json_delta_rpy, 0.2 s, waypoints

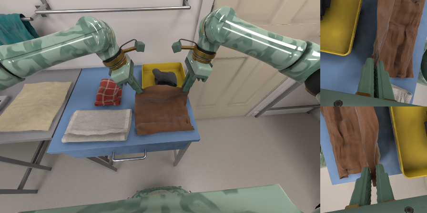R 495 -134 936, -8 25 -97, 100 1 -8, 9. L 500 47 935, -7 -39 -92, -100 0 8, 3. Base. Head -5 55. Camera 172 -6 1281, 57 -5 -82, -9 -100 0

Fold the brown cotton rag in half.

{"right": {"position": {"x": 2.6, "y": -0.2, "z": -3.9}, "rotation": {"roll": -0.1, "pitch": -0.1, "yaw": 0.0}, "grip": 0.05}, "left": {"position": {"x": 3.3, "y": 1.2, "z": -2.9}, "rotation": {"roll": 0.1, "pitch": -0.2, "yaw": 0.0}, "grip": 0.04}, "base": {"forward": -0.2, "left": -0.3, "turn_left": 0.0}}
